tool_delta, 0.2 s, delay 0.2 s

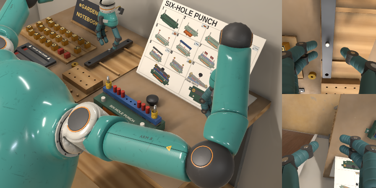R 215 696 759, 0 100 0, -86 0 50, 40, tips 0 -29 146, 12 28 146, -12 28 146. L -121 840 1337, 0 100 0, 72 0 -69, 44, tips 0 31 146, 12 -30 146, -12 -30 147. Base. Camera 909, 0 64 77, 100 -1 0

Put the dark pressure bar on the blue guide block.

R500500500500500500501t500500500i500500500m500500500 L501497510500500500501t500500500i500500500m500500500 B500500500
